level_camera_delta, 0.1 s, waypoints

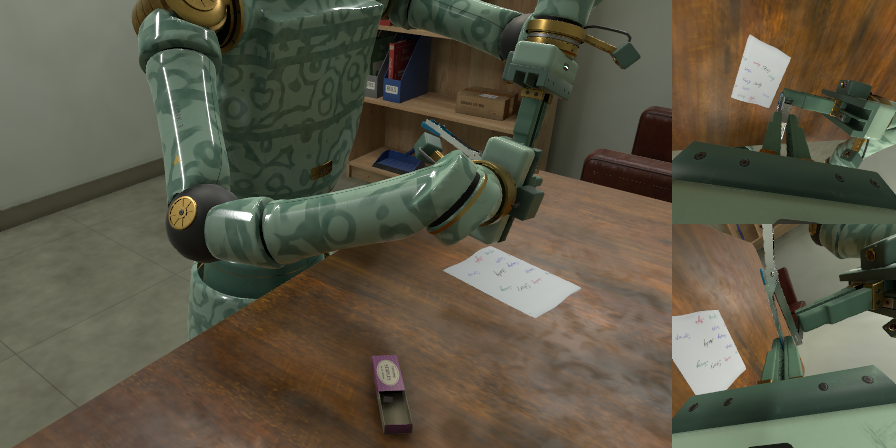R 242 294 688, 62 25 75, 27 -96 10, 4. L 234 257 717, -22 94 -27, -57 -35 -74, 9. Camera 445, 0 45 89, 100 -1 0

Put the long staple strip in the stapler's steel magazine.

R499500500500500500497 L498502499503501491498
